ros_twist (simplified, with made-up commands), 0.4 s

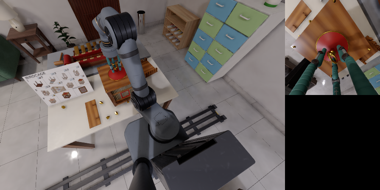R 578 103 322, 2 1 -100, 100 4 2, 45. Base. Camera 1 142 874, 45 -20 -87, -41 -91 0

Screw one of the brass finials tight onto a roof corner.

twist: {linear: {x: -0.001, y: 0.001, z: 0.173}, angular: {x: 0.00, y: -0.01, z: 0.04}}
gripper: {position: 0.046}
cmd_vel: {linear: {x: 0.000, y: 0.000}, angular: {z: 0.000}}
